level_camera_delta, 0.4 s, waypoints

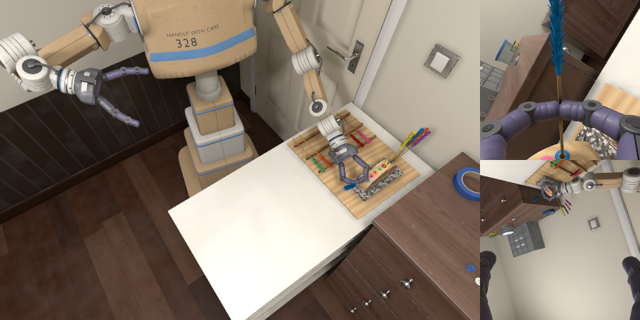R -286 572 575, 93 37 3, 10 -33 94, 126, tips 0 -74 146, 0 74 147. L 377 951 508, 37 26 -89, -62 79 -3, 0, tips 0 7 130, 0 -6 131. Base. Camera 1062, -3 84 54, 100 4 0

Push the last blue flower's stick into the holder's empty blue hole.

R500500500500500500500i500500500 L511510508500500500500t500485489i500523482 B500500500
